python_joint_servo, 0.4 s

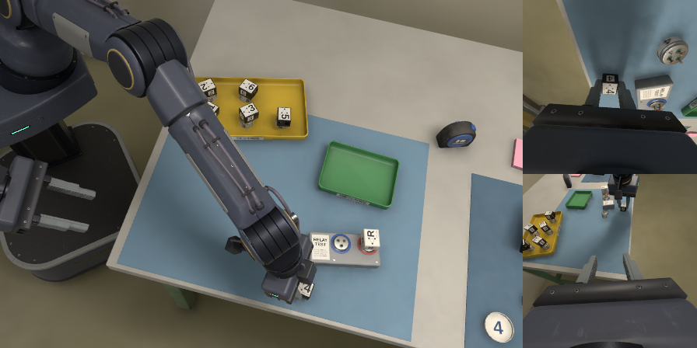R joints -45 45 -20 116 -50 -30 26, 455 136 157, 41 73 -55, 87 -49 0, 48. L joints 14 68 -6 38 -27 51 34, 710 427 30, 26 22 -94, -64 77 0, 30. Torso joints 514. Camera 808 243 865, -36 24 -90, 46 89 6
right.servo_j([-0.794, 0.786, -0.347, 2.017, -0.877, -0.531, 0.447])
right.gripper.move(0.048)
left.servo_j([0.251, 1.190, -0.104, 0.662, -0.470, 0.898, 0.595])
left.gripper.move(0.030)
torso.move(0.514)

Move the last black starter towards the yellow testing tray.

left.servo_j([0.239, 1.142, -0.094, 0.691, -0.481, 0.922, 0.603])
left.gripper.move(0.000)
